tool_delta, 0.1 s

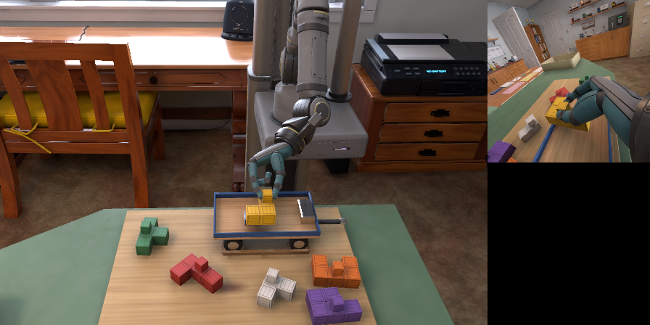R 54 534 647, 3 49 -87, -100 1 -3, 4, tips 13 25 104, 14 50 106, 5 33 57. Camera 1519, 1 58 81, 100 -2 0

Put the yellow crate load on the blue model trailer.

R495500502500501500496t501511497i502488496m500500500
